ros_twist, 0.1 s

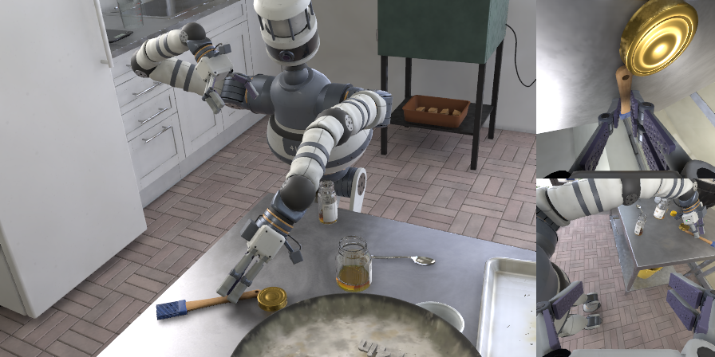R 250 -70 189, 23 70 -68, 97 -22 10, 120. L 736 201 24, 64 -37 -67, 71 61 34, 15. Camera 1453 791 778, -73 -48 -49, -50 86 -9

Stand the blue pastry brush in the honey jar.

right_twist: {linear: {x: 0.000, y: 0.000, z: 0.000}, angular: {x: 0.00, y: 0.00, z: 0.00}}
right_gripper: {position: 0.120}
left_twist: {linear: {x: -0.059, y: 0.009, z: 0.101}, angular: {x: 0.23, y: -0.11, z: -0.17}}
left_gripper: {position: 0.012}
